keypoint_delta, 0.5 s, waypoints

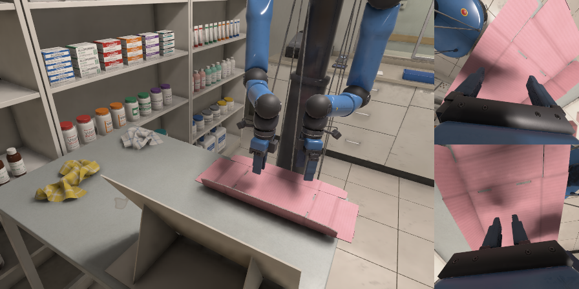R 165 535 784, 0 100 0, 50 0 87, 25. L 321 540 786, -4 99 -14, -1 -14 -99, 91. Base. Camera 1439, 2 50 87, 100 -4 0

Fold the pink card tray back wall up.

R513560493500500500500500500 L523507516453492500528503484 B500500500
